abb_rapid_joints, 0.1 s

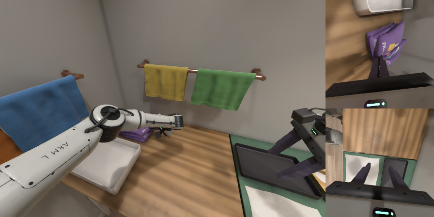R joints 114 72 -103 117 -81 89 -36, 407 -317 1013, 10 7 -99, 98 -17 9, 69. L joints 83 -2 -120 50 58 -84 47, 650 183 846, 42 64 -65, 11 67 73, 4. Torso joints 372. Base. Head 10 35. Camera 157 15 1358, 81 14 -57, 18 -98 0
T_ROB_R: MoveAbsJ [113.6,72.2,-102.7,117.4,-80.5,88.7,-35.6], vmax, fine, tool0;
T_ROB_R: g_MoveTo 68.5;
T_ROB_L: MoveAbsJ [82.7,-2.2,-120.3,49.5,57.7,-84.1,47.5], vmax, fine, tool0;
T_ROB_L: g_MoveTo 3.5;
Set_torso [371.7];
Set_base [0.0,0.0,0.0];
Set_head [10.1,35.0];

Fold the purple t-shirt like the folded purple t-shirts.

T_ROB_L: MoveAbsJ [83.2,-1.5,-120.2,50.4,57.6,-84.3,47.5], vmax, fine, tool0;
T_ROB_L: g_MoveTo 17.3;
Set_base [0.0,-0.1,0.0];
Set_head [10.3,35.0];
